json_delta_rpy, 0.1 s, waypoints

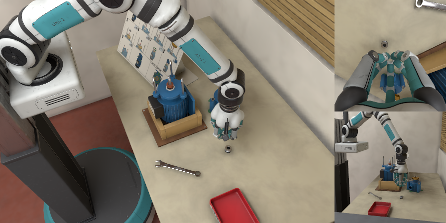R 568 -294 101, -1 1 -100, -5 100 1, 15, tips 0 -15 147, 14 -5 146, 9 13 147, -9 13 146, -15 -5 146. Base. Camera 230 -786 973, 17 60 -78, 93 -37 -8

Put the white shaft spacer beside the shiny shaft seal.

{"arm": {"position": {"x": 7.6, "y": -13.0, "z": -22.9}, "rotation": {"roll": -0.5, "pitch": -0.4, "yaw": -1.0}, "grip": 0.00, "thumb": {"thumb_x": 0.0, "thumb_y": 11.0, "thumb_z": -6.0}, "index": {"index_x": -13.9, "index_y": 6.0, "index_z": -8.9}, "middle": {"middle_x": -9.9, "middle_y": -15.7, "middle_z": -10.8}, "ring": {"ring_x": 7.7, "ring_y": -12.7, "ring_z": -8.6}, "little": {"little_x": 15.7, "little_y": 5.3, "little_z": -9.7}}, "base": {"forward": 0.7, "left": 0.5, "turn_left": 0.0}}
